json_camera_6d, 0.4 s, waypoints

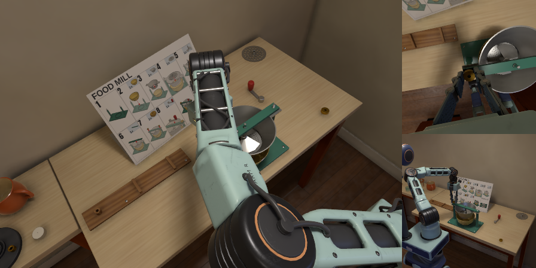R 34 28 762, 8 57 82, 75 -58 33, 28. Base. Camera 850, -8 -57 -82
{"arm": {"position": [0.034, 0.028, 0.762], "rotation": [-0.660, -0.585, 0.472, 0.747, -0.577, 0.330], "gripper": 0.028}, "base": [0.000, 0.000, 0.000]}

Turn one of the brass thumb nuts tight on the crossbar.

{"arm": {"position": [0.036, 0.030, 0.762], "rotation": [-0.226, -0.786, 0.575, 0.970, -0.236, 0.059], "gripper": 0.042}, "base": [0.000, 0.000, 0.000]}
